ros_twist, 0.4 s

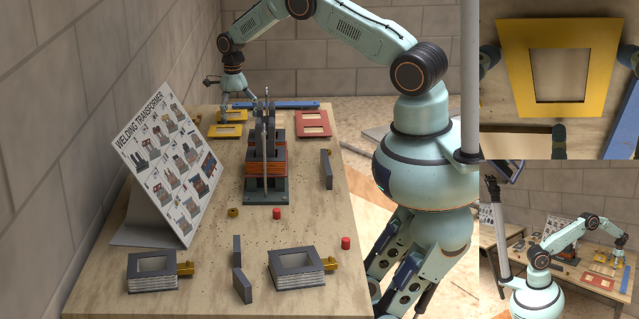R 435 -458 20, 0 0 -100, -61 -80 0, 121, tips 0 -69 147, 59 34 147, -59 34 146. Base. Camera 608 1551 802, -8 -90 -43, -99 11 -4

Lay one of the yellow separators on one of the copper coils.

twist: {linear: {x: 0.001, y: 0.000, z: -0.015}, angular: {x: 0.00, y: 0.00, z: 0.00}}
gripper: {position: 0.122}
thumb: {thumb_x: 0.000, thumb_y: 0.000, thumb_z: 0.000}
index: {index_x: 0.000, index_y: 0.000, index_z: 0.000}
middle: {middle_x: 0.000, middle_y: 0.000, middle_z: 0.000}
cmd_vel: {linear: {x: 0.000, y: 0.000}, angular: {z: 0.000}}
